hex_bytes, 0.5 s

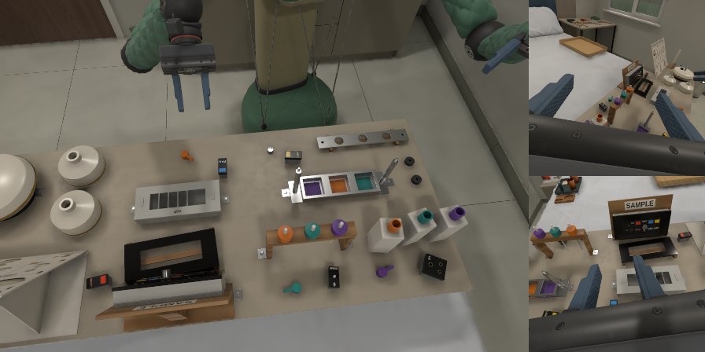R -148 554 473, 12 50 -86, -97 -11 -20, 44. L 424 407 390, -78 18 -60, -61 5 79, 110. Camera 835, 0 88 48, 100 0 0

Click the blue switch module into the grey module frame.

33E640B6E7A159796699A8007FF7FF800800800000
